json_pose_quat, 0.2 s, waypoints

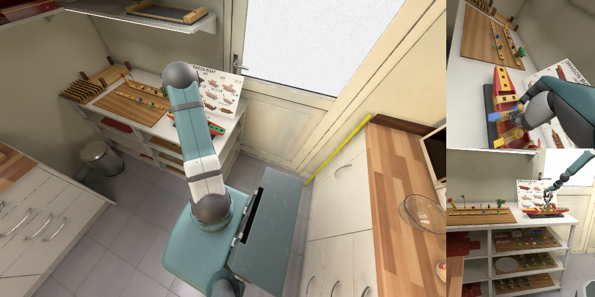R 497 -466 973, 0 0 -100, 67 -74 0, 6, tips 16 31 124, 16 60 126, 7 45 62. Base. Head -65 55. Camera -30 107 1671, 24 -52 -82, -91 -42 0
{"arm": {"position": [0.497, -0.466, 0.973], "rotation": [0.000, 0.934, 0.359, -0.002], "gripper": 0.006, "thumb": [0.016, 0.031, 0.124], "index": [0.016, 0.060, 0.126], "middle": [0.007, 0.045, 0.062]}, "base": [0.000, 0.000, 0.000], "head": [-1.134, 0.961]}

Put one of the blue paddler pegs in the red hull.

{"arm": {"position": [0.505, -0.471, 0.971], "rotation": [-0.006, 0.933, 0.359, -0.002], "gripper": 0.000, "thumb": [0.017, 0.039, 0.122], "index": [0.017, 0.051, 0.123]}}
